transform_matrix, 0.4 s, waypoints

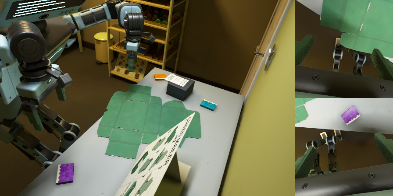R 360 -365 293, 2 5 -100, -6 -100 -5, 110. L 497 149 186, 0 0 -100, 1 -100 0, 110. Base. Camera 660 -774 705, -6 79 -62, 99 14 7
right matrix: 0.998 -0.058 0.017 0.360 -0.059 -0.997 0.050 -0.365 0.014 -0.051 -0.999 0.293; gripper: 0.110
left matrix: 1.000 0.010 -0.002 0.497 0.010 -1.000 -0.002 0.149 -0.002 0.002 -1.000 0.186; gripper: 0.110
base: 0.000 0.000 0.000

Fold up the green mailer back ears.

right matrix: 0.969 -0.237 0.074 0.362 -0.248 -0.938 0.241 -0.392 0.013 -0.251 -0.968 0.266
left matrix: 1.000 0.010 -0.003 0.497 0.010 -1.000 -0.001 0.149 -0.003 0.001 -1.000 0.185
